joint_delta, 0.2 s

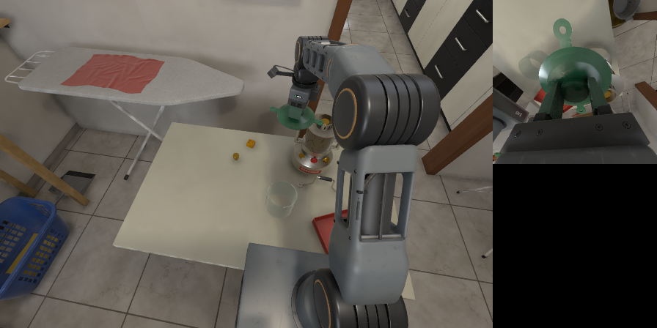R joints -11 34 80 0 67 -64, 577 100 313, 0 0 -100, 97 -26 0, 42. Torso joints 576. Base. Camera 10 177 812, 56 8 -83, 15 -99 0

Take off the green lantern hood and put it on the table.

R458512541500447572490 B500500500
